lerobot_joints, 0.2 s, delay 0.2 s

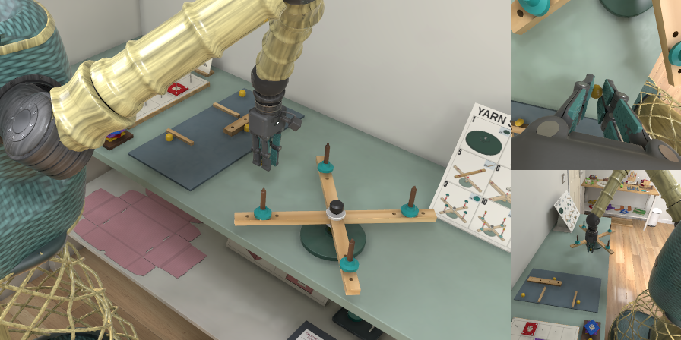R joints 132 25 26 122 -68 -38 -39, 607 -166 129, -1 0 -100, -98 -22 1, 17. Torso joints 687. Base. Camera -237 -1224 1109, 49 63 -60, 80 -60 2
{"j1.pos": 132.1, "j2.pos": 25.0, "j3.pos": 25.5, "j4.pos": 122.4, "j5.pos": -68.5, "j6.pos": -38.1, "j7.pos": -38.7, "grip.pos": 15, "t1.pos": 686.8, "forward.pos": 0.0, "left.pos": 0.0, "turn_left.pos": 0.0}

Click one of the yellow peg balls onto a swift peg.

{"j1.pos": 133.6, "j2.pos": 34.1, "j3.pos": 23.7, "j4.pos": 115.2, "j5.pos": -64.9, "j6.pos": -45.7, "j7.pos": -53.4, "grip.pos": 0, "t1.pos": 687.6, "forward.pos": 0.0, "left.pos": 0.0, "turn_left.pos": 0.0}
